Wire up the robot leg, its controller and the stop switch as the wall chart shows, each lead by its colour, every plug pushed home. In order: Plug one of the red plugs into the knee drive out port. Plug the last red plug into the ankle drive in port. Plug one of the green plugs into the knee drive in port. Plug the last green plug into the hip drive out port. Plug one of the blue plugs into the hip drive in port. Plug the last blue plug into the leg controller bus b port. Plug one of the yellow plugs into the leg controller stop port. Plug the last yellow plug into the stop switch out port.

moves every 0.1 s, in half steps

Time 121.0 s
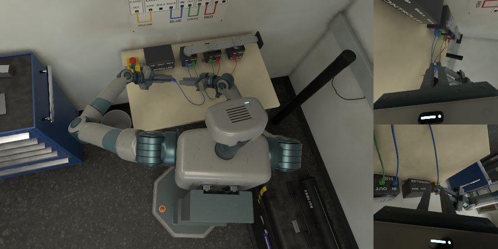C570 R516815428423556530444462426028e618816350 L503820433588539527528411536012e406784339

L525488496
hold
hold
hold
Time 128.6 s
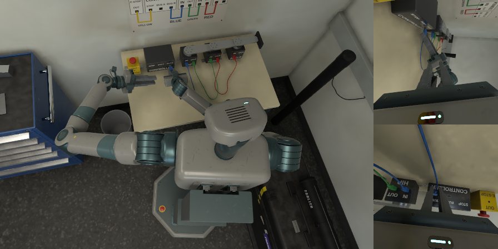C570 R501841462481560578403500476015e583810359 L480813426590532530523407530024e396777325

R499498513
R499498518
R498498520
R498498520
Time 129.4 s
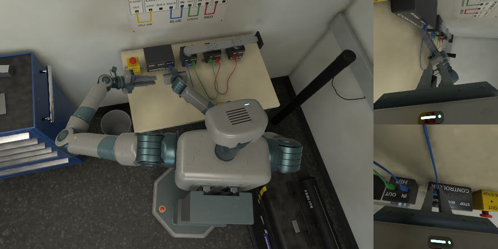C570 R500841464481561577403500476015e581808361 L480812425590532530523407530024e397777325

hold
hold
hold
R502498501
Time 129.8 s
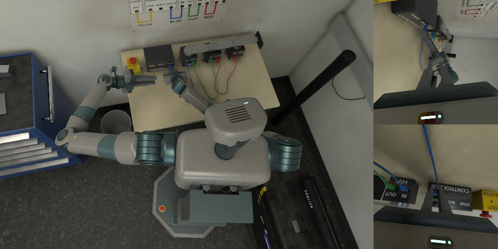C570 R500841464481560578403500476015e581808360 L480813426590532530523407530024e396777325

hold
R502496497500500500500
hold
hold
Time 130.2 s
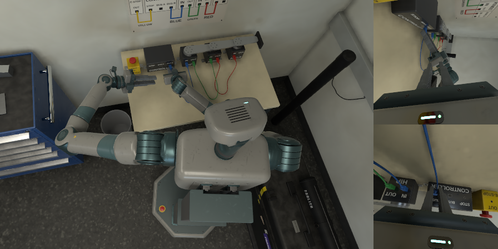C570 R500841464481560577403500476015e581808360 L480813426590532530523407531024e396777325

hold
R502498497502500501513
hold
hold
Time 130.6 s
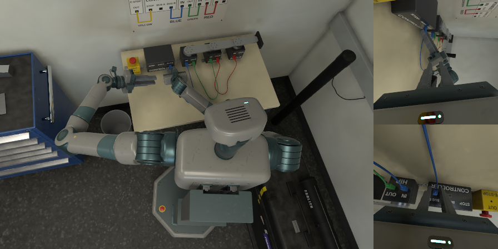C570 R500841464481560578403500476028e581809360 L480813426590532530523407530024e396777325

R503498499500500500500
R502494497 L499498497
R504486493 L491496495
R507474479500498500500 L475492491e502508488
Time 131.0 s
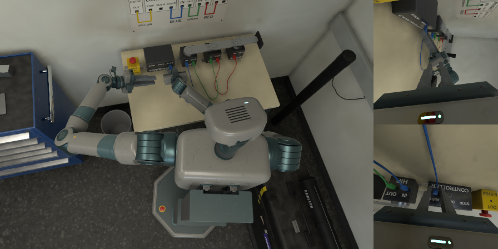C570 R500840463481560578403500476028e581809360 L479812426590532530523407530024e396777325

R517454461500496500500 L449488485e503514474
R529442445500488500500 L425484478e502514464
R548440435500476500500 L405480474e502516460
R568452433498460499500 L397478472e501512462
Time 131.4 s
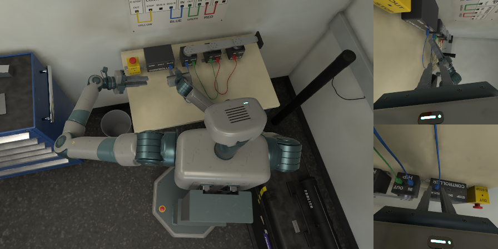C570 R505832455475560576405500469028e588812358 L467810423590532530523407530024e396778319

R586468433497446498500 L397480472e504514468
R599478434497434498500 L408482476e504508477
R605484435497428498500 L431486480e505510487
R608488434495424497500 L455490486e506508494
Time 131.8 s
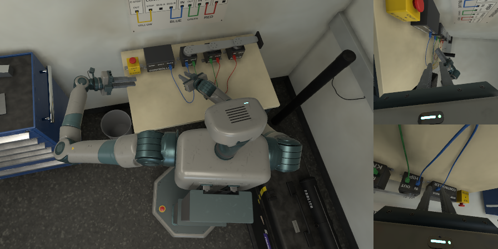C570 R520829446452562562421501439028e617811360 L453808419590532530523407531024e396780314

R608488434495424497500 L477494492e504508500
R611488434495424497500
R611488434495424497500
R612488435495424497500
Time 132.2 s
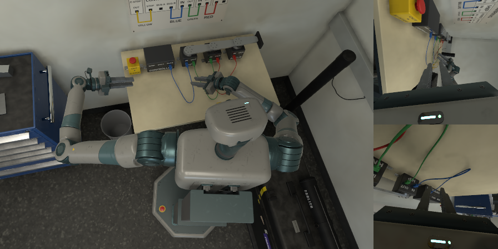C570 R536828435434565537452501412028e649797365 L451808419590532530523407531024e397780314

R614486436497426498500
R615486438497426498500
R614484440497426496500
R612488439499426497500
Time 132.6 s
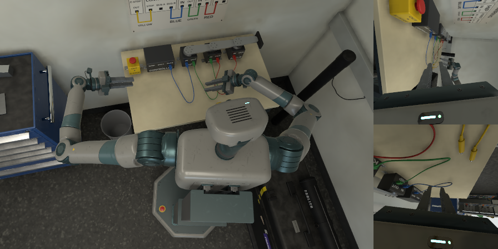C570 R551827427427567512484501401028e669780367 L451808419590532530523407530024e397780314

R609494437499428497500
R606506438498434499500
R600518441498444499500
R587528450498458499500
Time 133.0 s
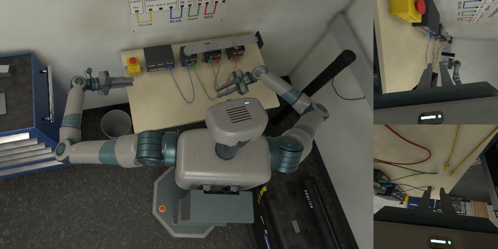C570 R570829417429568483523500403028e675774366 L451808419590532530523407530024e397780314

R565530461500472500500
R544524474500482500500
R525514484
hold
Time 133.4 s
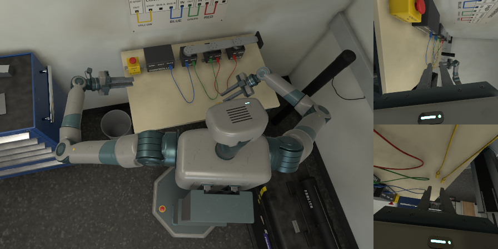C570 R577832413431568476533500406028e677774363 L451808419590532530523407530024e397780314

hold
hold
hold
R501510498
R499524497
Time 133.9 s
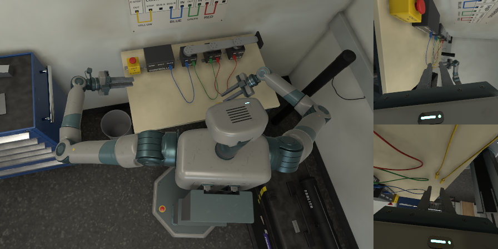C570 R577833413431568476533500406028e677775363 L451808419590532530523407530024e397780314

R494548494500502500500
R492566493
R492568493501502498500
R494562494
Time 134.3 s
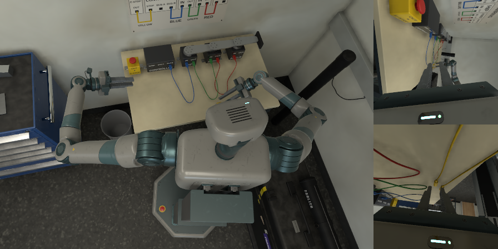C570 R575843412431568476532500405028e674779362 L451808419590532530523407531024e397780314

R497544498
R501528498
R501514498
hold
